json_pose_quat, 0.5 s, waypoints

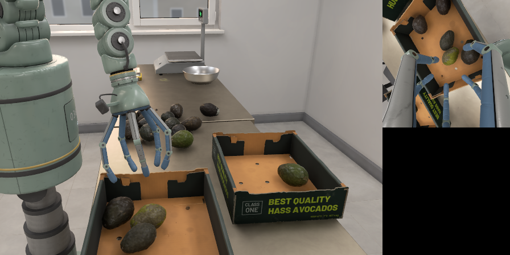R 350 -299 149, 18 -29 -94, 2 96 -30, 77, tips 0 -40 191, 73 -24 191, 30 41 192, -25 34 191, -40 -13 192. Camera 349 -975 534, 14 91 -39, 99 -16 0
{"arm": {"position": [0.350, -0.299, 0.149], "rotation": [0.093, -0.002, 0.984, -0.150], "gripper": 0.077, "thumb": [0.000, -0.040, 0.191], "index": [0.073, -0.024, 0.191], "middle": [0.030, 0.041, 0.192], "ring": [-0.025, 0.034, 0.191], "little": [-0.040, -0.013, 0.192]}}

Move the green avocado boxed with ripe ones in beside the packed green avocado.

{"arm": {"position": [0.350, -0.300, 0.147], "gripper": 0.070, "thumb": [0.000, -0.037, 0.191], "index": [0.074, -0.024, 0.191], "middle": [0.029, 0.041, 0.192], "ring": [-0.022, 0.030, 0.191], "little": [-0.031, -0.010, 0.192]}}
